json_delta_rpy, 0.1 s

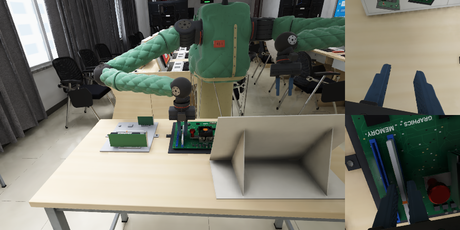R 635 -299 849, 0 0 -100, 10 99 0, 15. L 619 133 1006, 39 -8 -92, -38 -92 -8, 34. Base. Camera 1452 -335 1325, -90 -1 -43, 2 100 -5

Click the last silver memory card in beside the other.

{"right": {"position": {"x": 0.1, "y": -0.2, "z": 7.4}}}
